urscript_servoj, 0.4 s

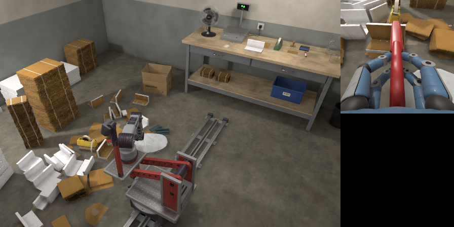R joints 65 96 71 -93 -59 105, 715 -408 137, 80 31 -51, 36 -93 0, 15, tips 19 -16 146, 18 15 146, -18 4 145, -18 -5 146. Torso joints 26. Base. Camera -793 1152 2169, 39 -69 -61, -87 -50 0
servoj([1.1258, 1.6750, 1.2450, -1.6312, -1.0364, 1.8298])
rq_move(225)
set_thumb([0.019, -0.016, 0.146])
set_index([0.018, 0.015, 0.146])
set_middle([-0.018, 0.004, 0.145])
set_ring([-0.018, -0.005, 0.146])
set_torso([0.026])
set_base([0.000, 0.000, 0.0000])

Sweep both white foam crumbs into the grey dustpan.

servoj([1.1240, 1.6894, 1.2337, -1.6256, -1.0421, 1.8253])
rq_move(255)
set_thumb([0.018, 0.013, 0.130])
set_index([0.017, -0.027, 0.118])
set_middle([-0.018, -0.033, 0.115])
set_ring([-0.018, 0.032, 0.116])
set_base([0.000, 0.000, -0.0002])
